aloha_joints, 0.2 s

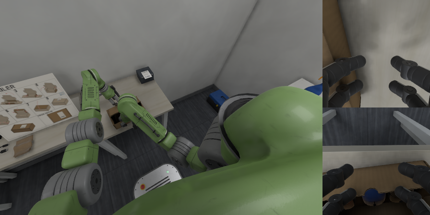R joints -27 -22 65 76 43 -128 -21, 474 -12 852, 28 9 -96, -5 100 8, 56, tips 18 -36 146, 18 36 146, -18 33 149, -18 -36 147. L joints -11 42 28 27 158 110 -22, 677 18 844, 7 -25 -97, 100 3 7, 31, tips 19 26 146, 18 -21 146, -18 -25 147, -18 26 146. Torso joints 644. Base. Camera 93 -34 1479, 50 -26 -83, -46 -89 0
[-0.200, 0.738, 0.492, 0.470, 2.751, 1.919, -0.387, 0.24, 0.019, 0.026, 0.146, 0.018, -0.021, 0.146, -0.018, -0.025, 0.147, -0.018, 0.026, 0.146, -0.466, -0.378, 1.127, 1.328, 0.752, -2.231, -0.365, 0.44, 0.018, -0.036, 0.146, 0.018, 0.036, 0.146, -0.018, 0.033, 0.149, -0.018, -0.036, 0.147, 0.644, 0.000, 0.000, 0.000]

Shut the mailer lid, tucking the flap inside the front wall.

[-0.199, 0.740, 0.489, 0.469, 2.753, 1.917, -0.385, 0.29, 0.019, 0.026, 0.146, 0.018, -0.027, 0.147, -0.018, -0.025, 0.147, -0.018, 0.026, 0.146, -0.476, -0.361, 1.123, 1.290, 0.750, -2.251, -0.349, 0.45, 0.018, -0.036, 0.146, 0.018, 0.036, 0.146, -0.018, 0.043, 0.151, -0.018, -0.036, 0.146, 0.644, 0.000, 0.000, 0.000]
